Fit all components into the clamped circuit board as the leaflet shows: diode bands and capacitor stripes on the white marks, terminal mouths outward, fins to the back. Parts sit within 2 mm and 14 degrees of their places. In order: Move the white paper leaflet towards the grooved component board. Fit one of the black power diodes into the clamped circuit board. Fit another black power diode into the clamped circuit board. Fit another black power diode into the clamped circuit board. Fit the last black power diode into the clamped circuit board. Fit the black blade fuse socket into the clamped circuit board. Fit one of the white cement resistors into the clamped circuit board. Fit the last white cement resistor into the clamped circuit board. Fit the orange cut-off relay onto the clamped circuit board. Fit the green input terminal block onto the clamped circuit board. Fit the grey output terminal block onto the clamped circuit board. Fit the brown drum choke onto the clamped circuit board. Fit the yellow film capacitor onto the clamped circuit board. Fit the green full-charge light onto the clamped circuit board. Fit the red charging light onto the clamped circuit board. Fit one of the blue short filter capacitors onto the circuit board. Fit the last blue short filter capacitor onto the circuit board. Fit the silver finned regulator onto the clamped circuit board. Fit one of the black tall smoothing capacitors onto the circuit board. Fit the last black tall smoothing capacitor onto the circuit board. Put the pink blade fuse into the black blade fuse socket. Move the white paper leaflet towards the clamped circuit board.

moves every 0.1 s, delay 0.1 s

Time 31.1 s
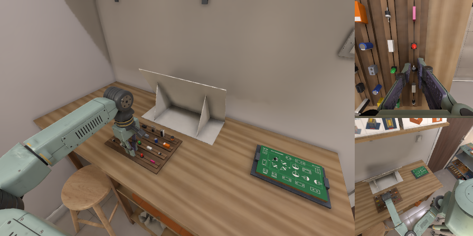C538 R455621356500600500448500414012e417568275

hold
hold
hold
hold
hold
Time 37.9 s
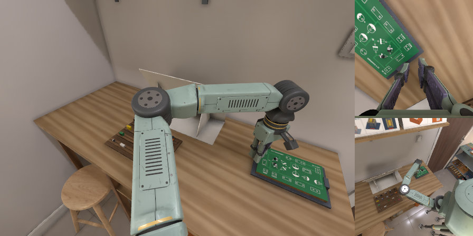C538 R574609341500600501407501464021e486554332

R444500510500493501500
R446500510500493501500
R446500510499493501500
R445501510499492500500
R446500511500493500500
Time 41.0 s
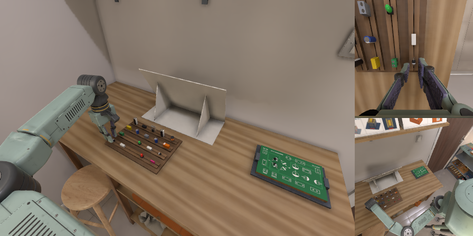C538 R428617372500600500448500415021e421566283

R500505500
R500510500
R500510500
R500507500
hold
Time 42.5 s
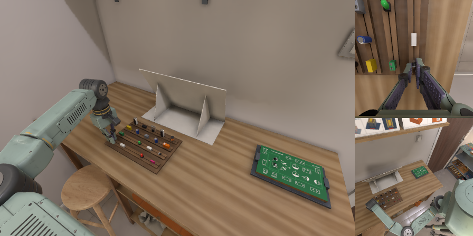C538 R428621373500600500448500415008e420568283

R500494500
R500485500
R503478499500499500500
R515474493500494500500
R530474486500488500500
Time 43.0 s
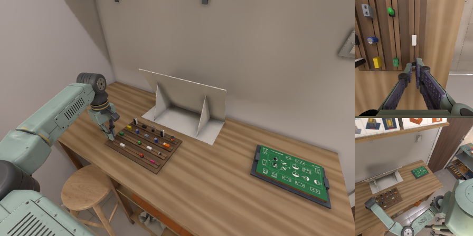C538 R430614372500600500449500414008e421565283

R541481481500483500500
R547490479500481499500
R550496479500480499500e498498494
R550498480499480499500
R552498481499480498500
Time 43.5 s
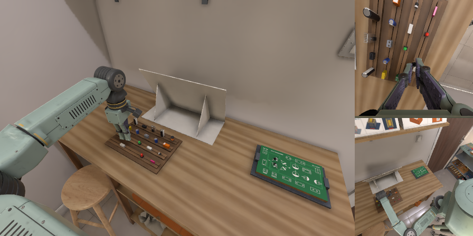C538 R452607362499600501479501402008e420560278

R553499482499480498500
R551500483499480499500
R552501483500479499500
R552500484500480499500
R552500485500480499500
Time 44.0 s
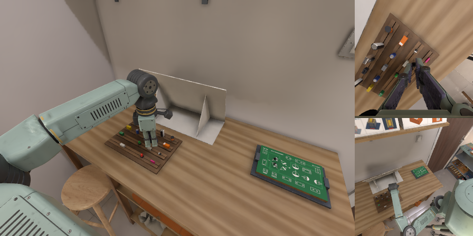C538 R479607353499600500516501401008e422555282

R552500486499480499500
R552500487499480499500
R552500488500480499500
R552500489500480499500
R553500490500480499500
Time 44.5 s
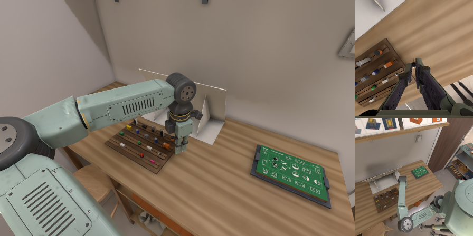C538 R507606346500600500550500413008e431548293

R552500491500480499500e528501533
R551500491500480499500e531504534
R552500492499480499500e534499532
R554500493500479500500e538503534
R552500494500480500500e540504531
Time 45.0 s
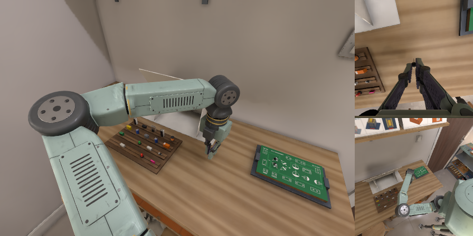C538 R534606341500600500578500437008e447545310

R553500495500480499500e543497526
R553500496500480499500e545501525
R553500497500480499500e546509525
R552500498500480499500e548504520
R552500499500480500500
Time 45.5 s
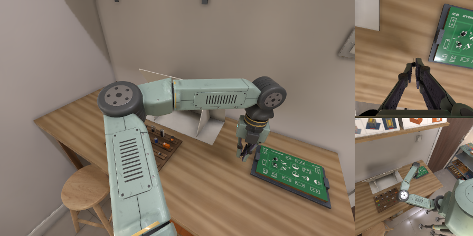C538 R560606339500600499594500467008e471547325

R554500499501480500500
R554500500501480499500
R555500501501480499500
R553500503500480499500
R552502503500481499500
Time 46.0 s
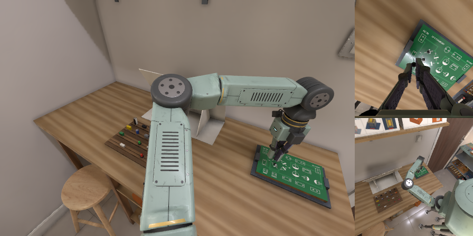C538 R591607339499600499600501506008e498545330

R540510503501485499500
R526519502501490499500
R512523502
R504520502
R500511501500500500500
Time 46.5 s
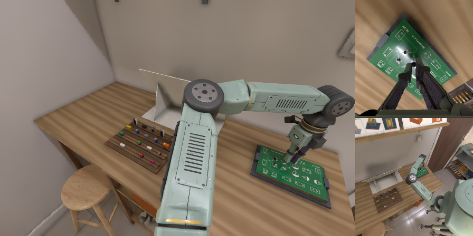C538 R606614340500600500597500526008e516548330

R499504500
hold
hold
R500502501
R500503501
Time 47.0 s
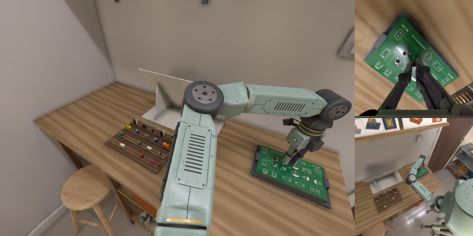C538 R606616340500600500597500526008e517549331

R500504500
R499504500
R499503500
hold
hold
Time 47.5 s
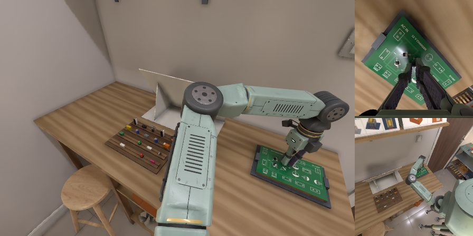C538 R606618340500600500597500526008e516550331

R500502500
R500503500
R500505500
R500504500
hold
hold
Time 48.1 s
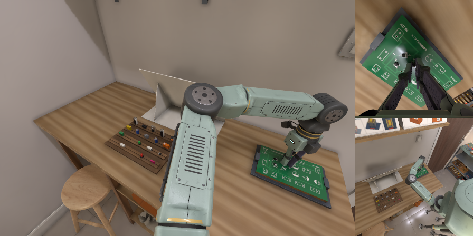C538 R606619340500600500597500526008e516551331

hold
R500500500500500500510
R500500500500500500509
hold
hold
R500495500
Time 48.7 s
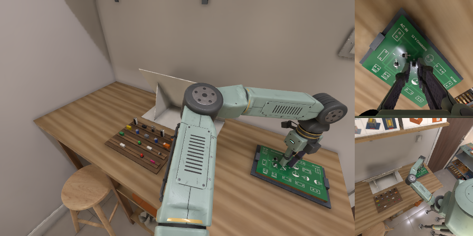C538 R606619340500600500597500526017e516551331

R500485500
R490480500500498500500
R473483499500495500500
R456489499500492500504
R449495499500491500500e449501502
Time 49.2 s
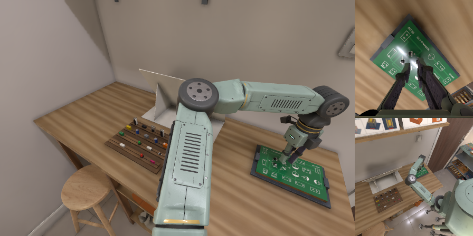C538 R603613340500600500596500528017e511547331

R445499500500491500500e445511502
R445501501499491500500e446508497
R444501502499490501500e447500491
R443501502499490501500
R445500503500490501500
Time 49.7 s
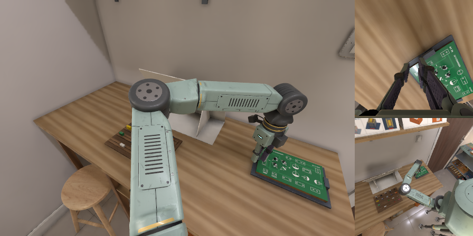C538 R573611340501600500590499545021e483547329

R444500504500490501500
R444500504499490501500
R444500506499490500500
R446500507500490500500e456504473
R445501507500490501500
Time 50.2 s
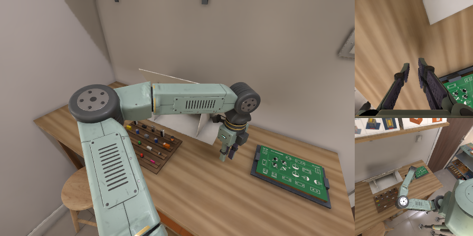C538 R544611342501600500580499560021e456546318

R444501508499490501500
R444500509499490501500
R447500509500491501500
R447500510500491501500
R445501512500490500500
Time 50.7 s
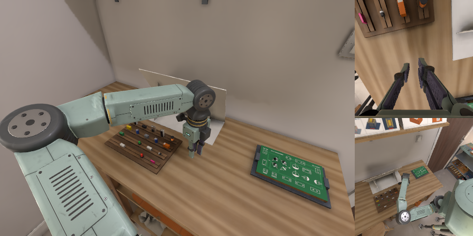C538 R515612346500600500568500573021e436548301

R446502512500490500500e478507471
R450504512500491501500e482508476
R455507511500492501500
R466510509500494501500
R479512506
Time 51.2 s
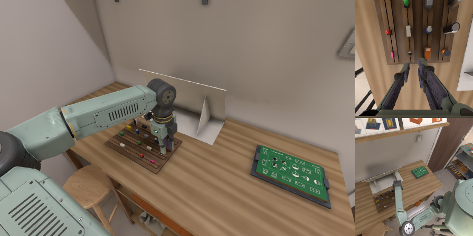C538 R488613352501600500555500584021e425551287

R491510503500499500500
R497505501
hold
hold
R500506500
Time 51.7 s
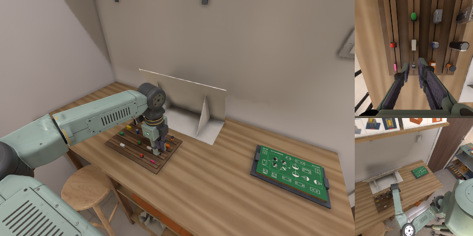C538 R482617354501600500552500585021e424553284

R500511500
R500510500
R500506500
R500503500
hold
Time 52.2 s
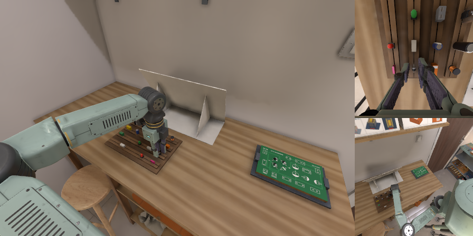C538 R482621354500600500552500585021e423555285

hold
R500500500500500500479
hold
hold
hold
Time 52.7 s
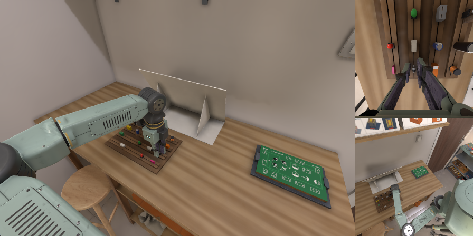C538 R482621354500600500552500585012e423555285

hold
hold
hold
hold
hold
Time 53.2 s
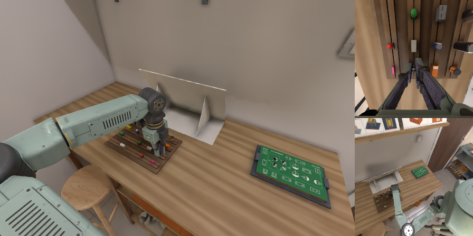C538 R482621354500600500552500585008e423555285

hold
R500498500
R500494500
R500486500
R502479499500501501500
R516476495500508501500
R532478490500517500500
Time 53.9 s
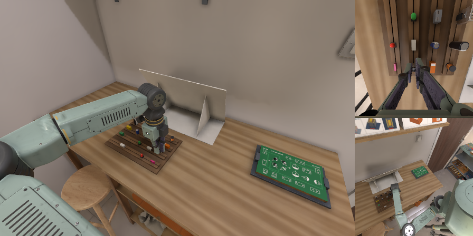C538 R483616353500600500553500585008e424552284

R544486487500525500500
R550492486500529500500
R555496485499531500500e519503531
R555498486499531500500
R555500487500531499500
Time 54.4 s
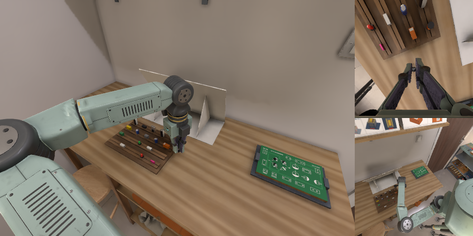C538 R505609347499600500584500555008e431549295

R556500488500531499500
R556500489500530499500
R555500490500530500500
R555500490500531499500
R556500491500531499500
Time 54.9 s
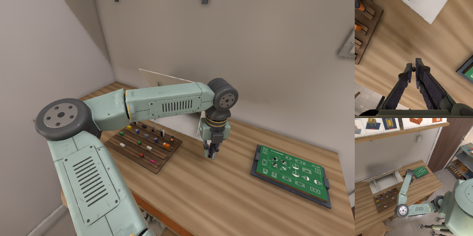C538 R534609341499600500600501502008e448550313

R555500493500530499500e546507529
R555500493500530499500e549507526
R555500494501530499500e551506522
R555500495501530500500e552506519
R555501496500530500500
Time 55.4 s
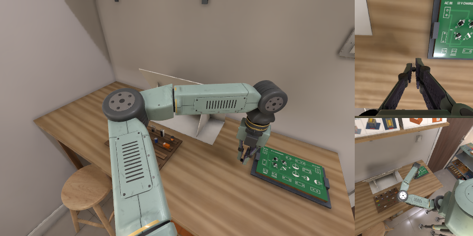C538 R564608337500600500585500448008e474552328

R556501496500530499500
R555502498501530499500
R554503499501529499500
R549508499500526499500
R540512500501521499500
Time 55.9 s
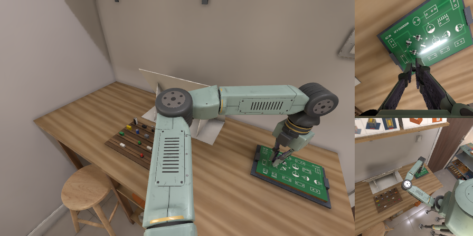C538 R593609336499600499545500411008e503556334

R522515501501512499500
R507515501
R500510501
hold
R500500500500500500500
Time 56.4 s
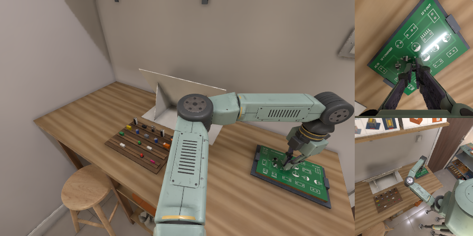C538 R604616335500600500526500403008e514560334

R499500500
hold
R499502500
R500505500
R500506501
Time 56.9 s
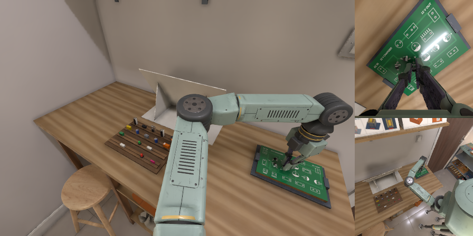C538 R604617335500600500526500403008e513560334

R500505500
R500503500
hold
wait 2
R500501500
R500502500
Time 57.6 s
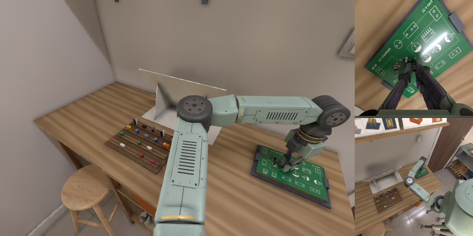C538 R604618335500600500526500403008e513561334

R500503500
R500503500
hold
hold
R500501500500500500510
